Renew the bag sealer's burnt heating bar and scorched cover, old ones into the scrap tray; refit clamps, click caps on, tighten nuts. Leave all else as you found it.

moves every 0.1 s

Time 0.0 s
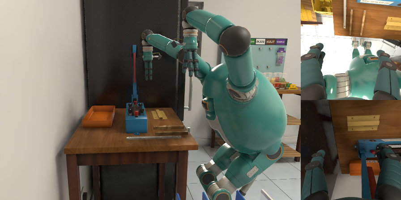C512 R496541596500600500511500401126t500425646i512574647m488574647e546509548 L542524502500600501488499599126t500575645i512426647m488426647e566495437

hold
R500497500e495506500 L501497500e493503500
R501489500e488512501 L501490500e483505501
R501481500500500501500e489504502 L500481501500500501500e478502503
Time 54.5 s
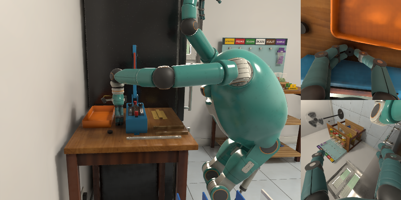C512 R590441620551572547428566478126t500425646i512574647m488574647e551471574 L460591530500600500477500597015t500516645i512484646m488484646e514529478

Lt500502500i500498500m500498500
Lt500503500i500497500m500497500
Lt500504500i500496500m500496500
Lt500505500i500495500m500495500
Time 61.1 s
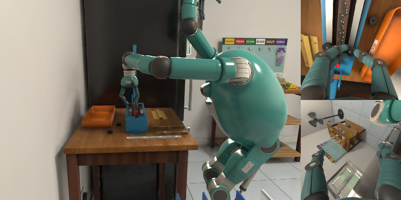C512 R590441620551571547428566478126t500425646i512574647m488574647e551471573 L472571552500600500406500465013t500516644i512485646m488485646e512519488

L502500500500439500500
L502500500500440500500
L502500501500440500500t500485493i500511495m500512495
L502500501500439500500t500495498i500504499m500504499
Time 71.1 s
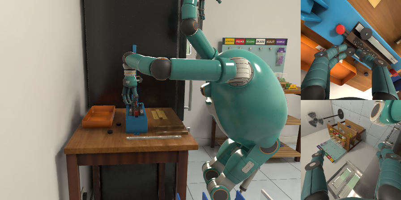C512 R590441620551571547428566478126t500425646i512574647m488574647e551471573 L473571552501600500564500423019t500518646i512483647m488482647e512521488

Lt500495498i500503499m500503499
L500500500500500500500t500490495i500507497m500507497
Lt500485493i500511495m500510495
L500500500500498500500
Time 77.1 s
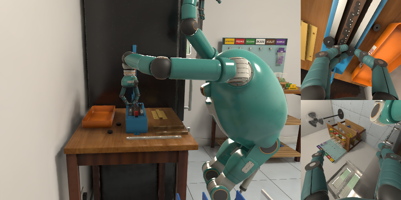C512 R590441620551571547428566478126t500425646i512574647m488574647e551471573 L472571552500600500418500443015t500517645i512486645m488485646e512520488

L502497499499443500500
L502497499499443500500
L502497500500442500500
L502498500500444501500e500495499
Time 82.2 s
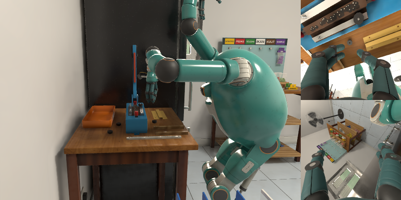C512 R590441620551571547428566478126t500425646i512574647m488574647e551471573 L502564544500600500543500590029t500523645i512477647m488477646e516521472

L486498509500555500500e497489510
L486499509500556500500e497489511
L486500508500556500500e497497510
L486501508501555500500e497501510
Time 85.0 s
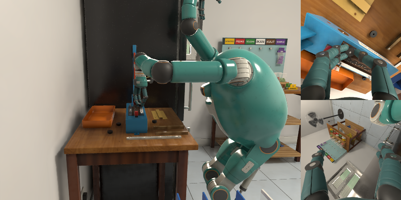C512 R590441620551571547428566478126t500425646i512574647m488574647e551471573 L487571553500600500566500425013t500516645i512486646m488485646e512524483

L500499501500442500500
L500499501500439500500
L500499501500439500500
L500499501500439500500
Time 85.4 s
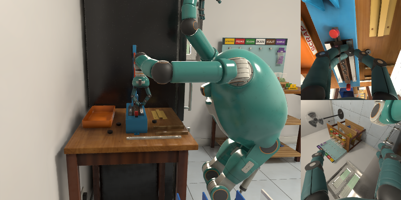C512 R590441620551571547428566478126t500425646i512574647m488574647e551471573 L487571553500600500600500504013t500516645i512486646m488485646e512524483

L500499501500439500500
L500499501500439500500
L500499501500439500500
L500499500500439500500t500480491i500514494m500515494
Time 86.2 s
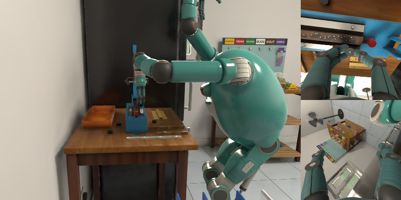C512 R590441620551571547428566478126t500425646i512574647m488574647e551471573 L486571554500600500473500596013t500516645i512486646m488485646e512524484

L500499500500440500500t500482491
L500499500500439500500t500482492i500513495m500513495
L500499500500439500500
L501499500500439500500
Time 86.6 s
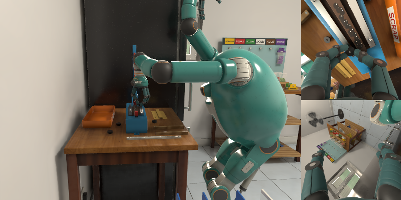C512 R590441620551571547428566478126t500425646i512574647m488574647e551471573 L486571553500600500408500539013t500516645i512486646m488485646e512524484

L501499500500439500500
L501499500500439500500
L501499500500440500500t500483492i500512495
L501499500500440500500
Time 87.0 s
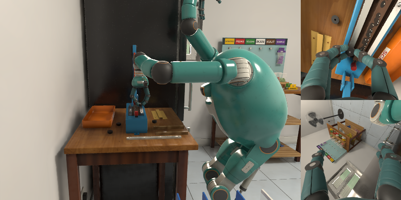C512 R590441620551571547428566478126t500425646i512574647m488574647e551471573 L486571553500600500412500452013t500516645i512486646m488485646e512524484

L501499501500439500500t500483493m500512495
L501499501500439500500t500487495i500509497m500509497
L501499501500439500500t500496498i500503499m500503499
L501499501500443500500t500501500i500499500m500499500
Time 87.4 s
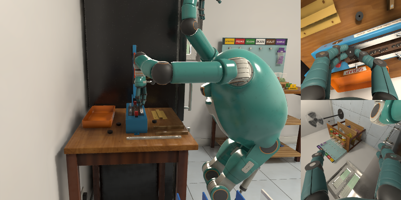C512 R590441620551571547428566478126t500425646i512574647m488574647e551471573 L487571553500600500482500402015t500517645i512486646m488485646e512525483

L500500501500464500500t500502500i500498500m500498500
L500500500500487500500t500502500i500496500m500497500e500496500
Lt500503500i500495500m500496500
Lt500504499i500494500m500495500
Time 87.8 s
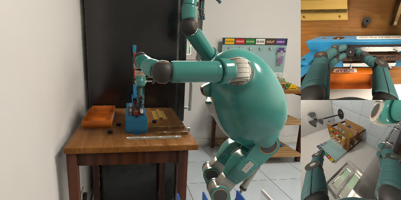C512 R590441620551571547428566478126t500425646i512574647m488574647e551471573 L487571553500600500503500400022t500520646i512482646m488481646e512524483

L500501500500502500500t500503500
L500500500500520500500
L499500500500544500500
L499500500500557500500
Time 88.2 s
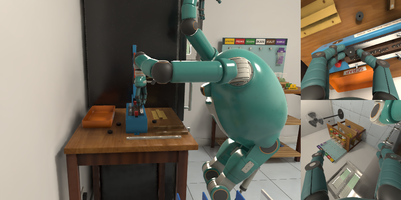C512 R590441620551571547428566478126t500425646i512574647m488574647e551471573 L486571553500600500462500407027t500523645i512478646m488478646e512524483

L499500500500560500500
L500500501500561500500
L500500501500561500500
L500500501500561500500
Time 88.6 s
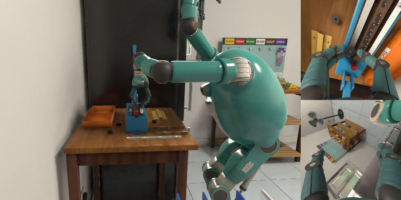C512 R590441620551571547428566478126t500425646i512574647m488574647e551471573 L486571553500600500404500472028t500523645i512478646m488478646e512524484

L499500501500561500500
L500500501500561500500
L500500501500561500500
L501499500500560500500
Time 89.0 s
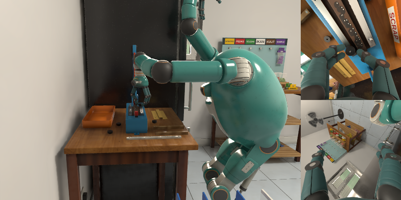C512 R590441620551571547428566478126t500425646i512574647m488574647e551471573 L486571554500600500418500558028t500523645i512478646m488478646e512524484

L501499500500560500500
L500500500500561500500
L500500501500561500500
L501500500500560499500
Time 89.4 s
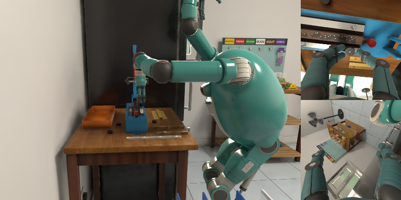C512 R590441620551571547428566478126t500425646i512574647m488574647e551471573 L487571554500600500494500600028t500523645i512478646m488478646e512523484

L501500500500561499500
L501500500501561500500
L501500500501561500500
L500500499500561500500
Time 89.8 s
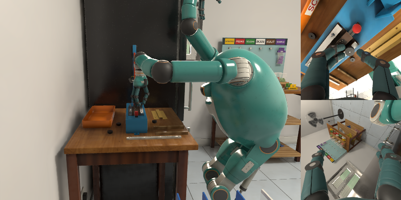C512 R590441620551571547428566478126t500425646i512574647m488574647e551471573 L487571554500600500575500566028t500523645i512478646m488478646e512524484

L500500499500561500500
L500500499500560500500
L500500499500561500500
L500500499500560500500
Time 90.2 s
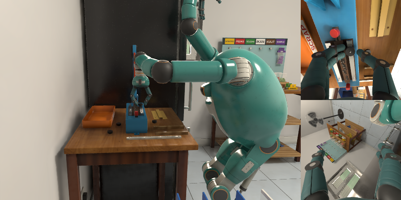C512 R590441620551571547428566478126t500425646i512574647m488574647e551471573 L487571553500600500599500483028t500523645i512478646m488478646e512523484

L500500499500560500500t500497500i500501500m500502500
L500500500500561500500t500495500i500504500m500505500
L499500500500559500500t500495500
L499500500500541499500t500495500i500504500m500505500
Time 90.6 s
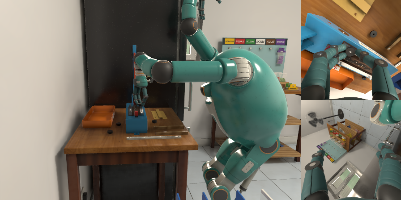C512 R590441620551571547428566478126t500425646i512574647m488574647e551471573 L487571553500600500552500415020t500519646i512481646m488482646e512523483

L500500500500517500500t500499500i500504500m500504500
L500500500i500504501m500499500
L500500500500500500500t500494498i500502500m500503499
L500500500500498499500t500488496i500505498m500507497
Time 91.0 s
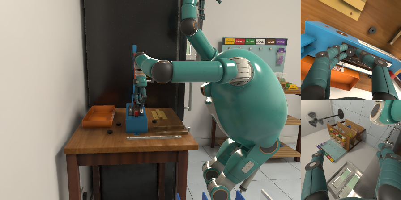C512 R590441620551571547428566478126t500425646i512574647m488574647e551471573 L487571553500600500546500411017t500518646i512484647m488483647e512523483

L500500500500479500500t500484494i500509496m500512496
L500500500500456500500t500485494
L500500501500443500500t500485494i500509497m500513496
L500500501500440500500
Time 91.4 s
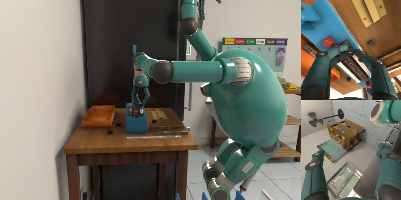C512 R590441620551571547428566478126t500425646i512574647m488574647e551471573 L487571553500600500590500456014t500516645i512486646m488484646e512524483

L500500501500439500500
L500500501500439500500
L500500501499439500500
L500500501499439500500
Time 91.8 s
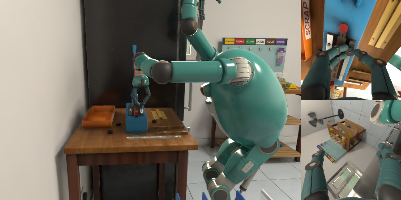C512 R590441620551571547428566478126t500425646i512574647m488574647e551471573 L487571554500600500590500544014t500516645i512486646m488483647e512524484

L500500500500439500500
L500500500500439500500
L500500500500439500500e500497499
L500500500500440500500
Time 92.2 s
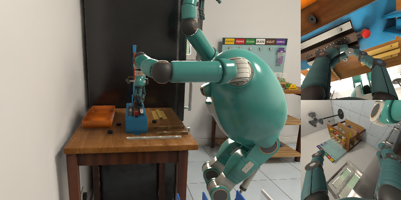C512 R590441620551571547428566478126t500425646i512574647m488574647e551471573 L487571554500600500522500598014t500516645i512485646m488484647e512524484

L500500500500440500500
L500500500500439500500
L500500500500439500500
L500500500500439500500
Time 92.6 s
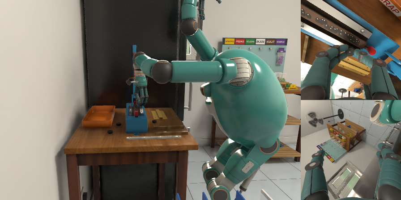C512 R590441620551571547428566478126t500425646i512574647m488574647e551471573 L486571553500600500437500578014t500516645i512485646m488484647e512524484

L501500500500439500500
L501500500500439500500
L501500500500440500500
L501500500500440500500
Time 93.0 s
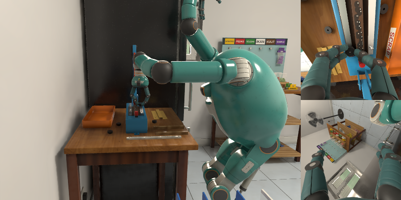C512 R590441620551571547428566478126t500425646i512574647m488574647e551471573 L486571553500600500400500500014t500516645i512485646m488484647e512524484

L501500500500439500500
L501500500500439500500
L501500501500439500500
L501500501500439500500t500488495i500507497m500511496
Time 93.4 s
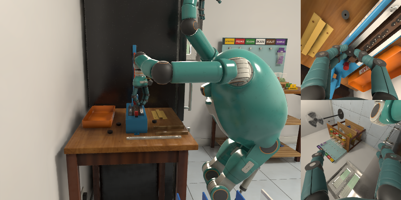C512 R590441620551571547428566478126t500425646i512574647m488574647e551471573 L486571553500600500438500421014t500516645i512485646m488484647e512524484

L501500501500440500500t500495498i500503499m500505498e500497500
L501500501500441500500t500501500i500499500m500499500
L501500501500459500500t500502500i500498500m500498500
L500500500500483500500t500502500i500496500m500497500
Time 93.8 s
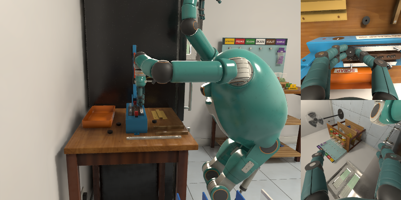C512 R590441620551571547428566478126t500425646i512574647m488574647e551471573 L487571553500600500503500400018t500519646i512484646m488482647e512524483

L500500500t500503500i500495500m500496500
Lt500504500i500495501m500496500
hold
L500500500500518500500
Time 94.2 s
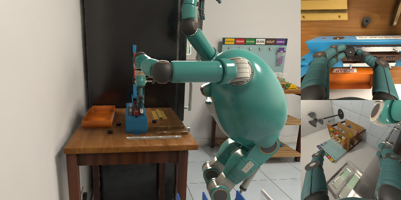C512 R590441620551571547428566478126t500425646i512574647m488574647e551471573 L487571553500600500501500400026t500522646i512479647m488479647e512524483

L499500500500542500500i500498500
L499500500500556500500
L499500501500560500500
L499500501500561500500
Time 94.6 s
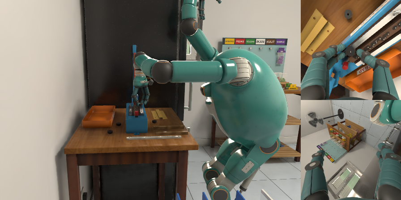C512 R590441620551571547428566478126t500425646i512574647m488574647e551471573 L486571553500600500428500431028t500523646i512478647m488478647e512524484

L500500501500561500500
L500500501500561499500
L500500501500561499500
L500500500500561500500
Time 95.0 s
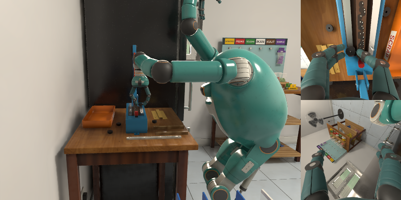C512 R590441620551571547428566478126t500425646i512574647m488574647e551471573 L486571553500600500401500514028t500523646i512478647m488478647e512524484

L500500500501561500500
L500500500501561500500
L500500501500560500500
L501500501500560500500
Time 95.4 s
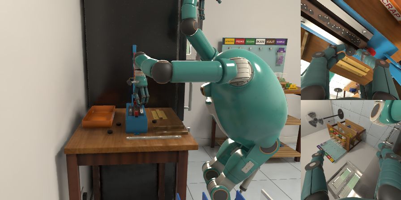C512 R590441620551571547428566478126t500425646i512574647m488574647e551471573 L486571554500600500449500586028t500523646i512478647m488478647e512524484

L501500501500561500500
L501500500500561500500
L501500500500561500500
L501500499500561500500
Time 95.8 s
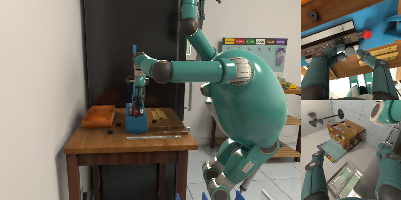C512 R590441620551571547428566478126t500425646i512574647m488574647e551471573 L487571554500600500536500593028t500523646i512478647m488478647e512524484

L500500499500561500500
L500500499500561500500
L501500500500561499500
L501500500500561499500
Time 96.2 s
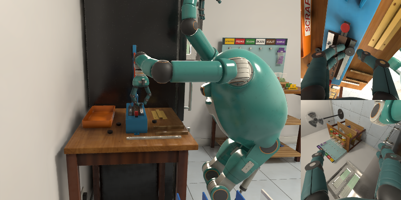C512 R590441620551571547428566478126t500425646i512574647m488574647e551471573 L487571553500600500596500529028t500523646i512478647m488478647e512523484

L500500499501560500500
L500500499501560500500
L499500499500561500500t500498500i500502500m500502500
L499500500500561500500t500494500i500505500m500505500
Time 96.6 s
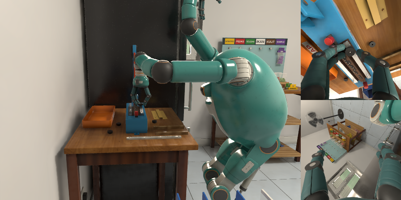C512 R590441620551571547428566478126t500425646i512574647m488574647e551471573 L487571553500600500583500444026t500522646i512478647m488479647e512524483

L499500500500560500500
L500500500500543500500t500494500i500505500m500505500
L500500499500519500500t500498500i500501500m500501500
Lt500494498i500503499m500503499
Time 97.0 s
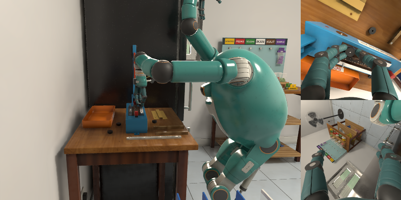C512 R590441620551572547428566478126t500425646i512574647m488574647e551471573 L487571553500600500545500411019t500518646i512483647m488482647e512524483

L499500500t500489495i500506497m500508497
L499500500500499500500t500493497i500504498m500505498
L499500500500482500500t500493497m500505498
L500499501500457500500t500492497i500504499m500506498
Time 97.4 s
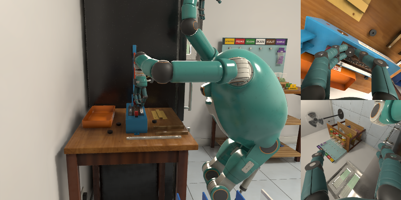C512 R590441620551572547428566478126t500425646i512574647m488574647e551471573 L487571553500600500561500421016t500517645i512484646m488483646e513524483

L500499501500443500500t500490496i500505499m500508497
L500500501500439500500m500509497
L500500501500439500500m500508497
L500499500499439500500t500490496i500505498m500509497
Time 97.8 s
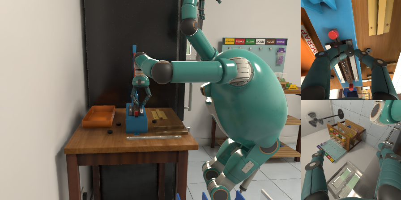C512 R590441620551572547428566478126t500425646i512574647m488574647e551471573 L487571553500600501600500497016t500517645i512485646m488483646e512524483

L500499500499439500500t500491496i500504498m500508497
L500500500500439500500
L500499500500439500500t500489496i500505498m500509497
L500499500500439500500t500491496e500496500
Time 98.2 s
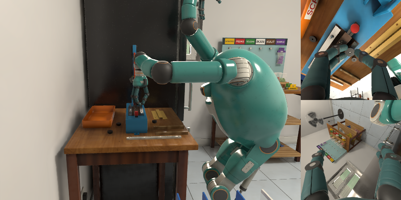C512 R590441620551571547428566478126t500425646i512574647m488574647e551471573 L487571554500600500564500577016t500516645i512485646m488483646e512524484

L500499500500439500500t500489496i500506498
L500499500500439500500t500488495i500507498m500511496
L500499500500440500500t500487495m500512496
L500499500500439500500
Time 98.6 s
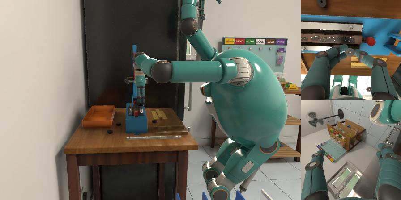C512 R590441620551571547428566478126t500425646i512574647m488574647e551471573 L486571554500600500480500598015t500516645i512485646m488483646e512523484

L501499500500439500500t500486494i500508497
L501499500500439500500
L501499500500440500500
L501499500500440500500
